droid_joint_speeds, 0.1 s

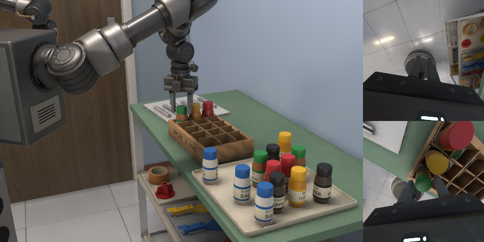R joints -52 137 34 109 -55 17 149, 492 -393 883, 0 0 -100, -2 -100 0, 50. L joints 116 21 -115 102 -70 21 0, 526 168 931, 0 0 -100, 19 -98 0, 16. Torso joints 640. Base. Camera -789 -868 1375, 87 32 -36, 34 -94 -2

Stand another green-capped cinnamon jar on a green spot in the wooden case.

[-0.01, 0.00, 0.00, -0.02, 0.00, 0.01, -0.01, 0.55, -0.01, -0.01, 0.00, -0.02, 0.00, 0.00, -0.01, 0.85, 0.000, 0.000, 0.000, 0.00]
